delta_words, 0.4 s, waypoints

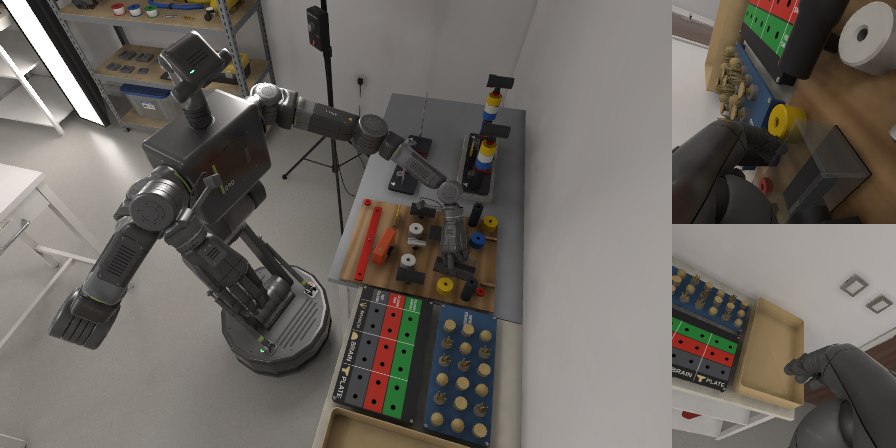R -218 677 380, 0 100 0, 84 0 -54, 96, tips 15 -12 123, 21 106 124, 4 106 125, -13 107 122, -28 104 102. L 330 1076 676, 43 88 -19, 40 0 92, 91, tips 15 6 125, 23 -100 126, 6 -99 125, -10 -41 66, -22 -39 59. Base. Camera 1126, -4 79 61, 100 5 0

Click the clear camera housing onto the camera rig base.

R right 0 tipaway 0 L right 0 close 10t500495500i500505500m500507500r500500499l500500500 B500500500
